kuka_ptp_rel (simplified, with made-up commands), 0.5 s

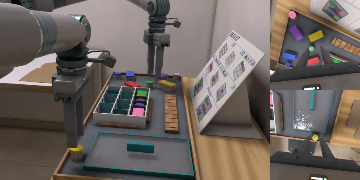R joints 99 45 -101 135 -89 82 -93, 431 -184 857, 0 0 -100, 5 -100 0, 45. L joints 111 55 -117 106 -81 77 -98, 577 351 871, 0 -1 -100, 57 -82 1, 50. Torso joints 603. Camera 658 -803 1228, -13 93 -35, 99 15 4

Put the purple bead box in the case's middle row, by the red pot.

R: PTP_REL {A1 0.04, A2 0.03, A3 0.03, A4 -0.02, A5 0.07, A6 0.01, A7 -0.06}
L: PTP_REL {A1 -0.32, A2 3.92, A3 -1.90, A4 -10.11, A5 0.68, A6 0.76, A7 4.39}
